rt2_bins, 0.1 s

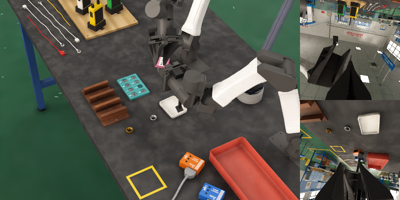R 297 -180 1033, 37 58 -72, -93 20 -32, 34. L 327 -132 1039, -11 -99 8, 99 -11 1, 0. Camera 1095 893 2207, -40 -57 -71, -82 57 1

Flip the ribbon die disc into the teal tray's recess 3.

0 127 132 128 131 127 118 139 127 128 123 135 171 126 255
